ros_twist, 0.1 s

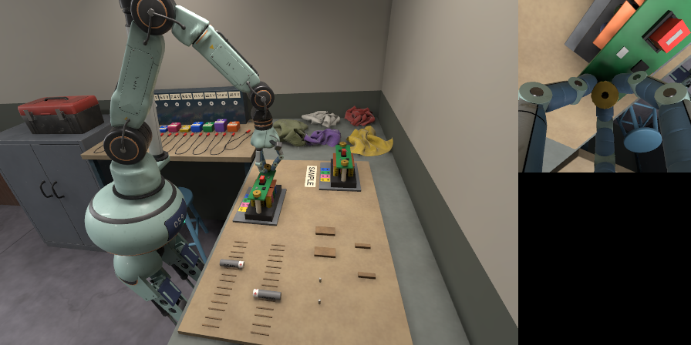R 377 133 973, 0 0 -100, -99 -15 0, 17, tips 0 -17 146, 15 9 146, -13 8 146. Base. Camera 570 -714 1455, -22 84 -50, 97 20 -9

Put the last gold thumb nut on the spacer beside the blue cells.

twist: {linear: {x: 0.000, y: 0.000, z: 0.000}, angular: {x: 0.00, y: 0.00, z: 0.00}}
gripper: {position: 0.002}
thumb: {thumb_x: 0.000, thumb_y: 0.000, thumb_z: 0.000}
index: {index_x: 0.000, index_y: 0.000, index_z: 0.000}
middle: {middle_x: 0.000, middle_y: 0.000, middle_z: 0.000}
cmd_vel: {linear: {x: 0.000, y: 0.000}, angular: {z: 0.00}}
